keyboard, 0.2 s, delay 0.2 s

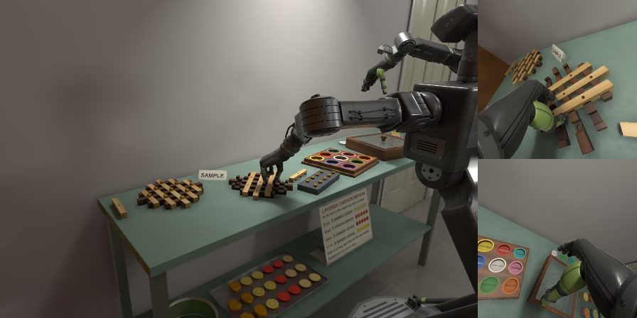R 596 156 1413, 0 100 1, -42 -1 91, 96, tips 15 -12 123, 21 106 124, 4 106 125, -13 107 122, -28 104 102. L 116 447 1071, 1 100 6, 98 0 -19, 6, tips 15 -32 124, 16 -61 125, 6 -45 62, -10 -43 56, -22 -41 51. Base. Camera 484, 0 32 95, 100 0 0

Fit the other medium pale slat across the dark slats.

L> f5 x6
